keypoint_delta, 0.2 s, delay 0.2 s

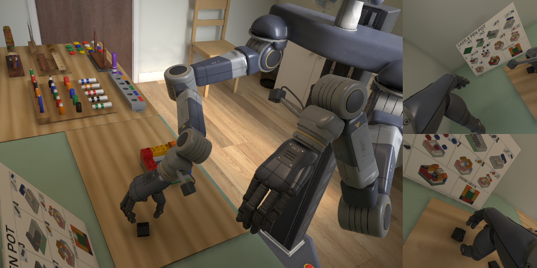R -70 655 577, 1 100 1, -98 1 -22, 45, tips 15 17 124, 24 77 126, 6 77 125, -10 40 66, -21 39 60. L 170 431 430, 0 100 0, 74 0 67, 96, tips 15 12 123, 21 -106 124, 4 -106 125, -13 -107 122, -28 -104 102. Base. Camera 718, 7 55 83, 99 -12 0

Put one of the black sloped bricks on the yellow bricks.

R498508495501501498492500497t500500500i500500500m500501500r500500500l500500500 L500500501 B500500500
